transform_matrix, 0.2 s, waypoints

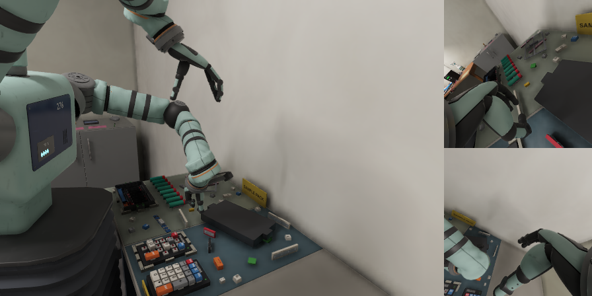R 406 4 1224, 0 0 -100, 100 0 0, 81, tips 13 -10 103, 18 89 104, 3 90 105. L 407 121 864, 10 0 -99, 48 -87 5, 12, tips 14 -22 90, 14 -57 91, 6 -36 62. Base. Camera 391 -612 1297, 12 95 -30, 99 -12 2
right matrix: 0.000 1.000 -0.002 0.406 1.000 0.000 0.000 0.004 0.000 -0.002 -1.000 1.224; gripper: 0.081; thumb: 0.013 -0.010 0.103; index: 0.018 0.089 0.104; middle: 0.003 0.090 0.105
left matrix: 0.869 0.484 0.104 0.407 0.487 -0.874 -0.001 0.121 0.090 0.051 -0.995 0.864; gripper: 0.012; thumb: 0.014 -0.022 0.090; index: 0.014 -0.057 0.091; middle: 0.006 -0.036 0.062
base: 0.000 0.000 0.000

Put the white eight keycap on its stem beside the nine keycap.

right matrix: 0.000 1.000 -0.002 0.405 1.000 0.000 0.000 0.004 0.000 -0.002 -1.000 1.225
left matrix: 0.835 0.545 0.078 0.434 0.546 -0.838 0.009 0.166 0.070 0.035 -0.997 0.864; thumb: 0.014 -0.021 0.091; index: 0.015 -0.057 0.091; middle: 0.006 -0.036 0.063
